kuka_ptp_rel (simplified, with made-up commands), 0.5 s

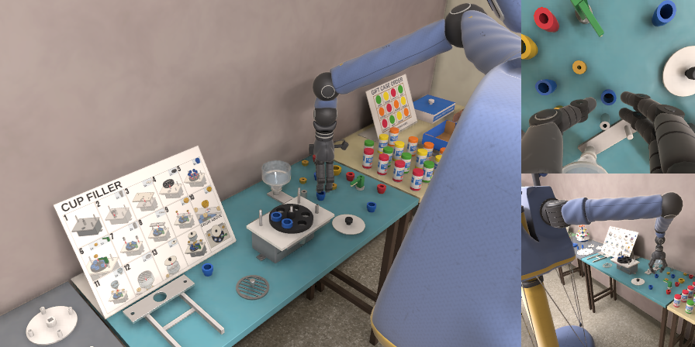R joints 97 51 -123 97 -63 1 -6, 747 -426 69, -1 0 -100, -77 63 1, 39, tips 0 -31 177, 15 30 178, -15 30 178. Torso joints 797. Base. Camera -128 696 961, 62 -59 -52, -69 -72 -1

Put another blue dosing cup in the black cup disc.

PTP_REL {A1 -2.60, A2 -0.85, A3 0.01, A4 -1.53, A5 1.88, A6 -1.42, A7 -0.42}
GRIP(35.4)
SET_thumb({thumb_x 0.0, thumb_y 1.4, thumb_z -0.9})
SET_index({index_x 0.0, index_y -2.1, index_z 0.1})
SET_middle({middle_x 0.0, middle_y -2.1, middle_z 0.1})
